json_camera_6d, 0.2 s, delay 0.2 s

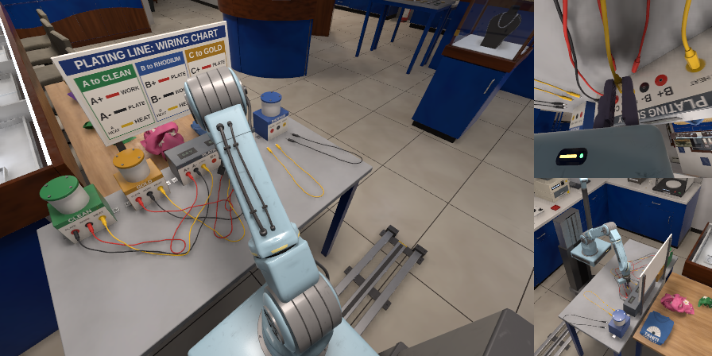R -152 -66 935, -3 47 88, -99 12 -10, 10. Base. Camera 713, 0 -69 -72
{"arm": {"position": [-0.152, -0.066, 0.935], "rotation": [0.149, 0.874, -0.463, -0.988, 0.116, -0.098], "gripper": 0.010}, "base": [0.000, 0.000, 0.000]}

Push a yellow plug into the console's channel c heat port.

{"arm": {"position": [-0.105, -0.094, 0.950], "rotation": [0.409, 0.817, -0.408, -0.906, 0.308, -0.290], "gripper": 0.000}, "base": [0.000, 0.000, 0.000]}
